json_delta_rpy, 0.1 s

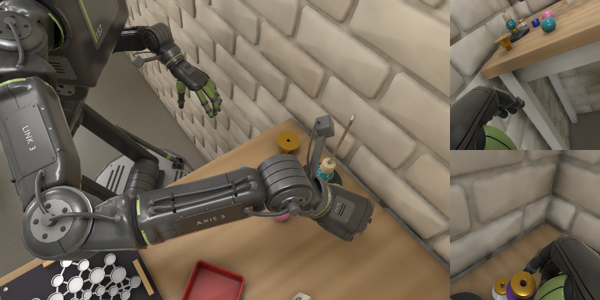R 631 -338 1010, 18 46 -87, 93 -37 -1, 22, tips 15 21 125, 15 71 125, 7 44 64, -10 41 58, -22 41 52. L 289 -7 862, 16 -28 -95, -87 41 -27, 96, tips 15 12 123, 21 -106 124, 4 -106 125, -13 -107 122, -28 -104 102. Base. Camera 434 -613 1553, -6 56 -83, 99 11 1

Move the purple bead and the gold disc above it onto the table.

{"right": {"position": {"x": 0.1, "y": -2.3, "z": -18.6}, "grip": 0.07}}
